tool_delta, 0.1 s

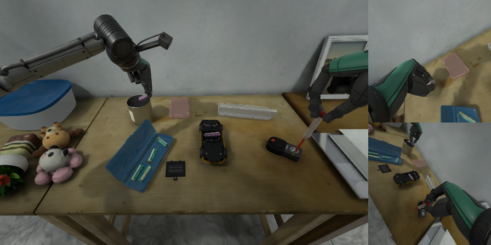R 257 194 237, 1 100 2, -46 -1 89, 3, tips 15 38 125, 24 55 125, 7 56 125, -10 43 56, -22 42 51. L -121 278 467, 9 100 1, 8 0 -100, 1, tips 15 -35 124, 16 -59 126, 7 -44 65, -10 -42 57, -22 -41 52. Base. Head 5 25. Camera 419, -2 67 75, 100 2 0

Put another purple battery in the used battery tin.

R500500500500500500497t502511497i498493498m500495498r500500500l501499501 L468474498501502496499t500493498i501507498m500500500r500501501l501501501 B500500500 E499500
